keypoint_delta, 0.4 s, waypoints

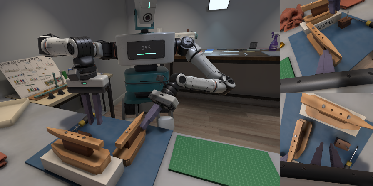R -179 293 471, 0 100 -1, -98 1 18, 22. L -5 366 527, -64 59 -49, -60 1 80, 0. Camera 422, -2 38 92, 100 6 0

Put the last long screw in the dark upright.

R452501514495501533507500472 L500511499504507503504507504
